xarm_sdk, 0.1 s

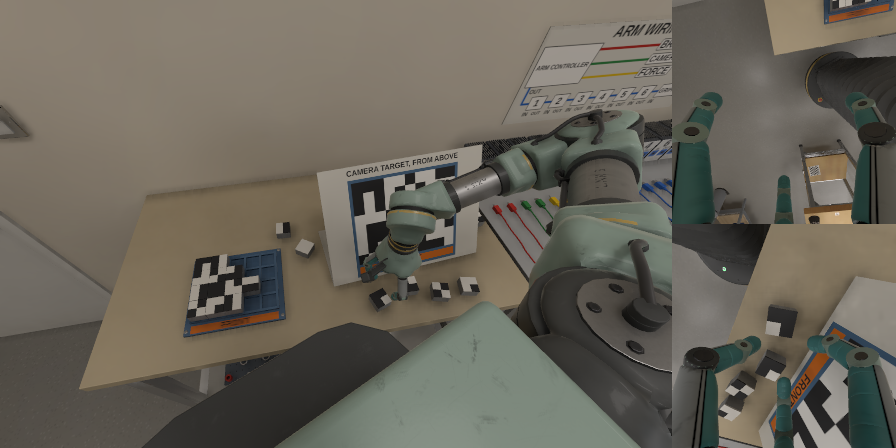R 296 -316 80, 0 0 -100, 93 -37 0, 61, tips 0 -38 146, 33 19 147, -33 19 146. L 353 383 408, 0 0 -100, 0 -100 0, 142, tips 0 82 147, 71 -41 147, -71 -41 147. Base. Head -31 50. Camera 90 -41 670, 55 -33 -77, -52 -86 0
right.set_servo_cartesian([296.3, -315.8, 79.8, 179.9, -0.1, 68.0])
right.set_gripper_position(362)
right.move_thumb(0.0, -37.9, 146.5)
right.move_index(33.4, 19.1, 146.5)
right.move_middle(-33.3, 19.2, 146.4)
left.set_servo_cartesian([353.0, 382.6, 408.0, 179.9, 0.1, 0.0])
left.set_gripper_position(850)
left.move_thumb(0.0, 82.0, 146.6)
left.move_index(71.1, -41.1, 146.5)
left.move_middle(-71.1, -41.0, 146.5)
base.move(0.0, 0.0, 0.0)
head.move(-31.0, 50.1)

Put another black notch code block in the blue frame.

right.set_servo_cartesian([276.0, -350.1, 72.2, 180.0, -0.1, 67.5])
right.set_gripper_position(361)
right.move_thumb(0.0, -38.0, 146.4)
right.move_index(33.3, 19.2, 146.5)
right.move_middle(-33.1, 19.0, 146.4)
left.set_servo_cartesian([353.5, 382.8, 407.8, 179.9, 0.1, 0.0])
base.move(-0.1, 0.0, 0.0)
